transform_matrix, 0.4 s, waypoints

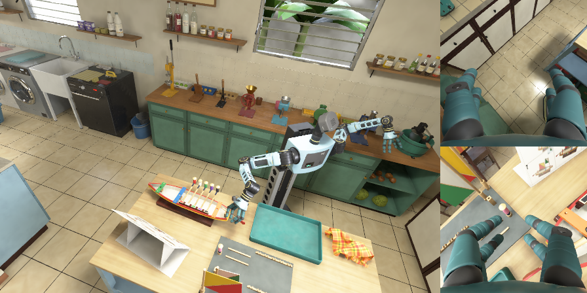R 282 -698 198, 31 -65 -70, -95 -15 -28, 36, tips 18 -26 131, 19 26 131, -19 26 131, -19 -26 131. L 231 613 395, 62 10 -78, 7 -99 -7, 112, tips 19 66 131, 19 -66 131, -19 -66 131, -19 66 131. Base. Camera 947 -1137 1358, -71 33 -62, 37 93 8
right matrix: -0.075 -0.949 0.306 0.282 -0.746 -0.150 -0.649 -0.698 0.661 -0.277 -0.697 0.198; gripper: 0.036; thumb: 0.018 -0.026 0.131; index: 0.019 0.026 0.131; middle: -0.019 0.026 0.131; ring: -0.019 -0.026 0.131
left matrix: 0.782 0.075 0.619 0.231 0.013 -0.994 0.104 0.613 0.623 -0.074 -0.779 0.395; gripper: 0.112; thumb: 0.019 0.066 0.131; index: 0.019 -0.066 0.131; middle: -0.019 -0.066 0.131; ring: -0.019 0.066 0.131
base: 0.000 0.000 0.000

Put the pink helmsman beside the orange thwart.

right matrix: 0.356 -0.799 0.484 0.330 -0.507 -0.600 -0.618 -0.746 0.785 -0.025 -0.619 0.102; index: 0.019 0.027 0.131; ring: -0.019 -0.025 0.131
left matrix: 0.783 0.075 0.618 0.231 0.013 -0.994 0.104 0.613 0.622 -0.073 -0.779 0.396
